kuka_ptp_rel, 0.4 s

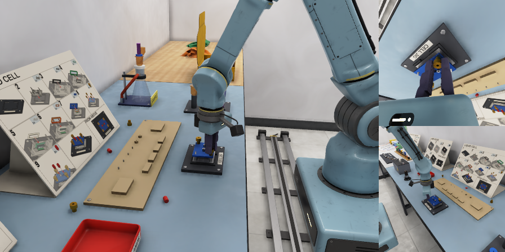R joints -13 25 -16 131 9 30 4, 433 -1 58, 0 1 -100, 48 88 1, 15. Torso joints 462. Base. Camera 381 765 459, 13 -91 -40, -99 -14 1

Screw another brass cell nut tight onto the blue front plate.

PTP_REL {A1 -10.45, A2 2.34, A3 -13.85, A4 -0.21, A5 12.31, A6 2.77, A7 35.37}
GRIP(5.0)
